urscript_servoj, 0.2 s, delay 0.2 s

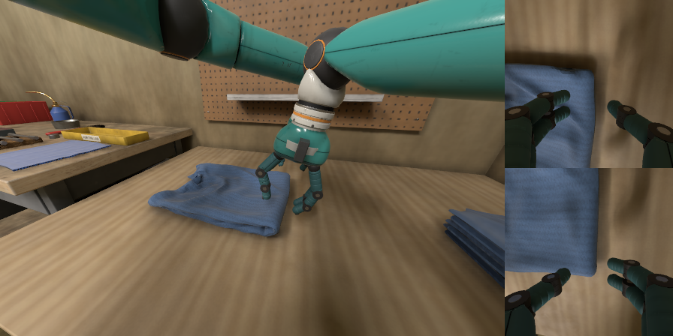R joints 86 -3 -60 53 74 -85 133, 426 205 84, -8 19 -98, 42 -88 -21, 46, tips 0 -32 146, 12 31 147, -12 31 147. L joints 86 42 -80 55 -98 86 -35, 597 280 88, -1 22 -98, 41 -89 -20, 46, tips 0 32 145, 12 -31 146, -12 -31 147. Torso joints 484. Base. Head 42 24. Camera 177 62 275, 68 61 -41, 67 -74 0
servoj([1.4979, -0.0607, -1.0448, 0.9201, 1.2896, -1.4750, 2.3200]) # right
rq_move(162) # right
set_thumb([0.000, -0.032, 0.146]) # right
set_index([0.012, 0.031, 0.147]) # right
set_middle([-0.012, 0.031, 0.147]) # right
servoj([1.4939, 0.7396, -1.3890, 0.9572, -1.7026, 1.5069, -0.6056]) # left
rq_move(162) # left
set_thumb([0.000, 0.032, 0.145]) # left
set_index([0.012, -0.031, 0.146]) # left
set_middle([-0.012, -0.031, 0.147]) # left
set_torso([0.484])
set_base([0.000, 0.000, 0.0000])
set_head([0.7326, 0.4181])

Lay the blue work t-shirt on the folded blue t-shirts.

servoj([1.4971, -0.0621, -1.0418, 0.9181, 1.2861, -1.4738, 2.3444]) # right
servoj([1.4966, 0.7324, -1.3914, 0.9501, -1.7057, 1.5059, -0.6199]) # left
set_index([0.012, -0.032, 0.146]) # left
set_middle([-0.012, -0.031, 0.146]) # left
set_base([0.000, 0.000, 0.0001])
set_head([0.7307, 0.4185])
